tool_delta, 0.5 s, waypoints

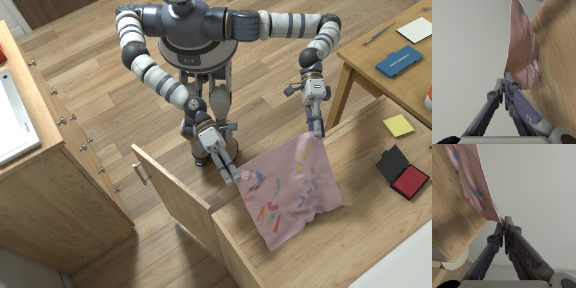R -38 870 434, 43 30 -85, -14 -91 -40, 1. L 207 840 550, -2 29 -96, -8 96 29, 1. Camera 1866, -8 84 53, 100 10 0

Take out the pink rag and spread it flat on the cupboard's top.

R451358511523493500499 L506678521474499500499
